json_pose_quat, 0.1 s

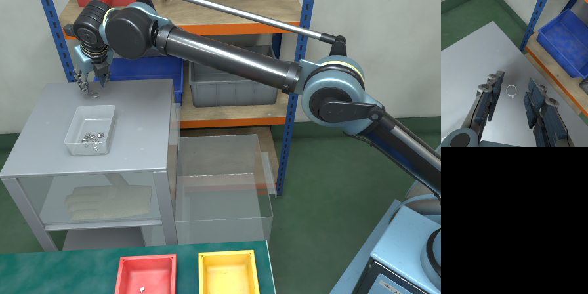R 616 -1012 935, -7 -53 -85, -99 13 1, 45. Camera 1043 -136 1513, -54 -49 -68, -67 75 -1
{"arm": {"position": [0.616, -1.012, 0.935], "rotation": [0.210, 0.635, -0.722, 0.180], "gripper": 0.045}}

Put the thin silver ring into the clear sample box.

{"arm": {"position": [0.616, -1.016, 0.931]}}
